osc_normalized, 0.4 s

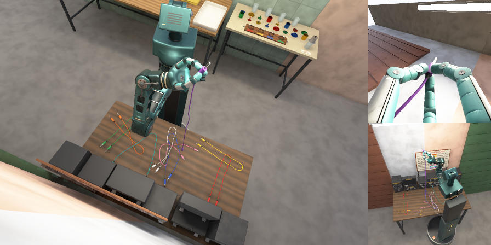R 390 122 944, 32 55 77, 32 -83 46, 8, tips 0 -12 151, 10 6 150, -12 7 152. Base. Camera 804 85 1374, -48 3 -88, -14 98 11

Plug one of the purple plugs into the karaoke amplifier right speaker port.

[-0.007, -0.006, 0.032, 0.010, 0.002, -0.016, 1.00, 0.000, 0.000, 0.000, 0.000, 0.000, 0.000, 0.000, 0.000, 0.000, 0.000, 0.000, 0.000]
